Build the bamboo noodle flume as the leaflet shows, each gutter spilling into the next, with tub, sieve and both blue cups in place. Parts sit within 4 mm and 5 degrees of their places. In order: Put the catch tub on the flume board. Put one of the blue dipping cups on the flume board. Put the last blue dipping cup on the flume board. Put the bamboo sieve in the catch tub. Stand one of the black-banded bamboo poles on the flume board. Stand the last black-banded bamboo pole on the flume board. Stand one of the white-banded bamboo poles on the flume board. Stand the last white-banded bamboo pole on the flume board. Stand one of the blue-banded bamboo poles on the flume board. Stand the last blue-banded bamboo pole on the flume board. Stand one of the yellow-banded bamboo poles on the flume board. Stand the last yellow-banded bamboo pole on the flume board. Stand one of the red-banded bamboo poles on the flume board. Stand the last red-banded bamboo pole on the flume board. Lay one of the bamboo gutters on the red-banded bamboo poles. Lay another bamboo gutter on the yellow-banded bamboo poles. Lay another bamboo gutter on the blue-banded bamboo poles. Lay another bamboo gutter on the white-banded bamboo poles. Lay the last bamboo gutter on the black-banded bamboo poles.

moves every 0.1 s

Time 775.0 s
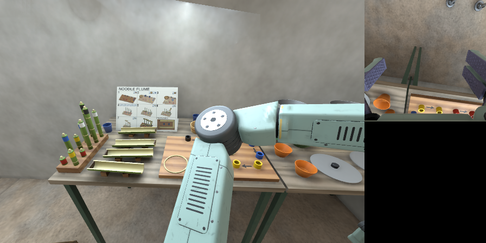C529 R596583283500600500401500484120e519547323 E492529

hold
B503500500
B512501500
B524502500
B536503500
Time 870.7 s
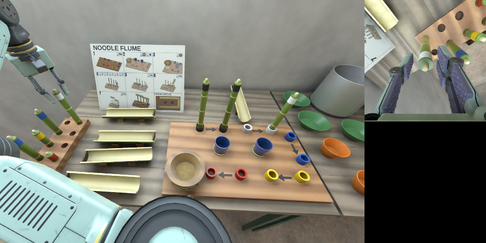C548 R384582356500600500441500419040e414550276 E492548

R500510500
R500506500
hold
R500501500
R500500500500500500460
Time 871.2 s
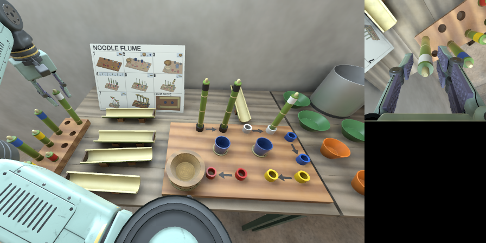C548 R384584356500600501441501419040e413552275 E492548

hold
hold
hold
hold
hold
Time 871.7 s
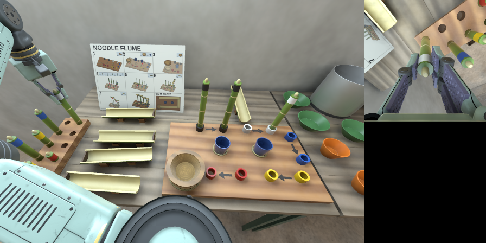C548 R384584356500600501441501419020e413552275 E492548

hold
hold
hold
hold
R500495500
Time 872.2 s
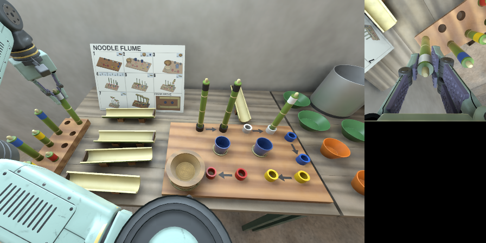C548 R384584356500600501441501419019e413552275 E492548

R500489500
R500479500
R501473500
R507473501
R516478503
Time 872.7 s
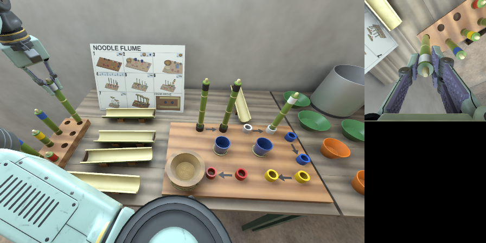C548 R386573356500600501441501419019e416546278 E492548

R529483505499499500500
R542486506499498500500
R552489507500497500500
R555492506
R556494506500498499500
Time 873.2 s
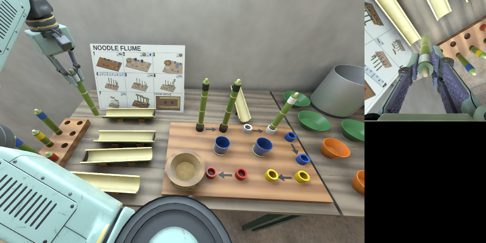C548 R410567359499600500444500417019e418543277 E492548

R557495506500498499500
R557496505500498499500
R558496505500498499500
R559497505
R558497505500498499500
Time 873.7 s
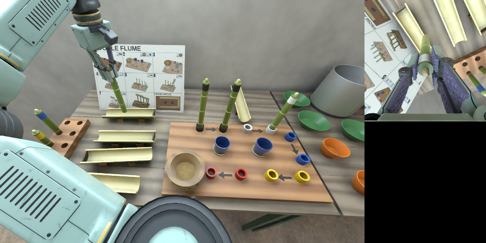C548 R439565362499600500446500416019e420540281 E492548

R558496505
R557496504500498500500
R558496504
R557497504500498499500
R558496504
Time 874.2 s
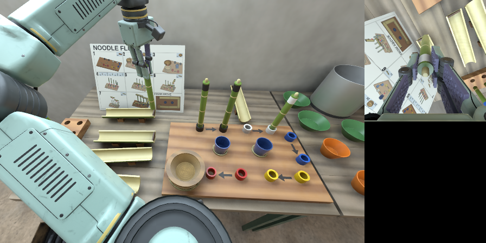C548 R469563365500600500449500414019e428536290 E492548

R557496504500498499500
R558495504500498500500e526487521
R557495504500498500500e528487521
R557494503500498499500e530488521
R557494503500498499500e532492523
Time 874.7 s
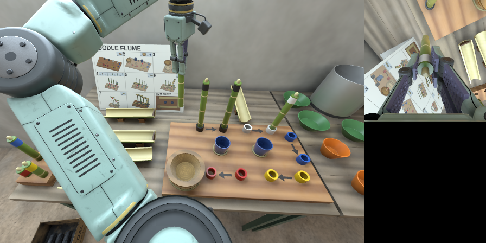C548 R499560367500600500452500412019e441529302 E492548

R558494503501498500500e533501529
R558495502501498500500e534503529
R557496501500497499500
R558496499500497499500
R558498496501497500500
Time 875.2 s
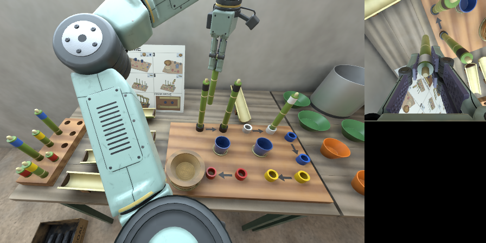C548 R529558368500600500457500410019e460528315 E492548

R556501492501497500500e538505519
R555505487500497499500e535509518
R552510483500497499500e531506513
R550515477500497500500
R544519473500498500500
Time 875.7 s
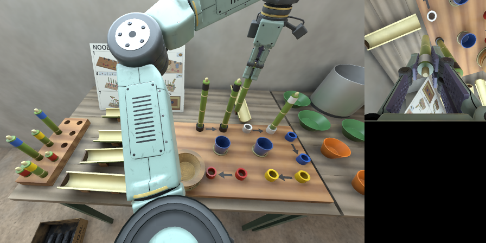C548 R554561361499600500461500408019e478530322 E492548

R535521472500498499500e514506507
R524519475500498499500e508514510
R514513482e504514509
R508510489
R504505495
